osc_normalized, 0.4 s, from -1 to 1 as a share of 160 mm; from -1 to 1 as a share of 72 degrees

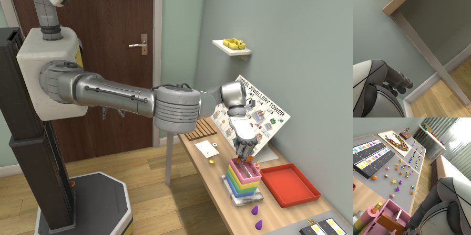R 627 -475 971, -8 -14 -99, -4 -99 14, 0, tips 17 44 134, 18 57 136, 7 48 68, -11 46 60. L 246 310 668, 13 5 -99, -99 5 -13, 104, tips 9 10 133, 25 -112 135, 7 -113 135, -11 -113 131. Base. Camera 182 -943 1550, 30 76 -58, 94 -33 6

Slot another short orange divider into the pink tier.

[-0.004, 0.005, -0.036, 0.006, -0.004, -0.021, 1.00, -0.006, 0.000, 0.000, 0.000, 0.000, 0.000, 0.000, 0.000, 0.000, 0.000, 0.000, 0.000, 0.000, 0.000, 0.000, 0.000, 0.000, 0.000, -1.00, 0.000, 0.000, 0.000, 0.000, 0.000, 0.000, 0.000, 0.000, 0.000, 0.000, 0.000, 0.000, 0.000, 0.000, 0.000]
